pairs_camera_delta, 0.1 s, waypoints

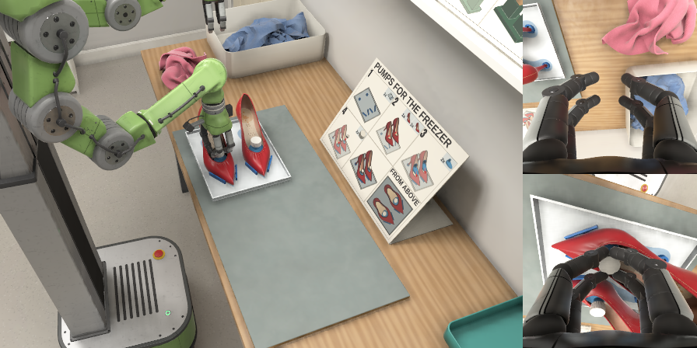R -122 -69 1406, 1 69 73, -58 -59 56, 0, tips 19 -8 145, 18 7 145, -18 11 146, -18 -10 145. L -141 -459 1528, 0 69 72, -23 -70 68, 29, tips 18 22 147, 18 -22 147, -18 -22 147, -18 22 146. Base. Camera 1041, 0 -69 -72

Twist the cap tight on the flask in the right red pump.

R: position x=-1 y=+1 z=+0 rotation rx=+0.0 ry=+2.4 rz=+3.3 grip=+3 thumb thumb_x=-1 thumb_y=-3 thumb_z=+1 index index_x=+0 index_y=+4 index_z=+2 middle middle_x=+0 middle_y=+0 middle_z=+1 ring ring_x=+0 ring_y=-1 ring_z=+1 | L: position x=+0 y=+0 z=+0 rotation rx=+0.3 ry=+0.3 rz=-0.2 grip=+1 thumb thumb_x=+0 thumb_y=+1 thumb_z=+0 index index_x=+0 index_y=+0 index_z=+0 middle middle_x=+0 middle_y=+0 middle_z=+0 ring ring_x=+0 ring_y=+0 ring_z=+0 | base forward=+0 left=+0 turn_left=+0.0
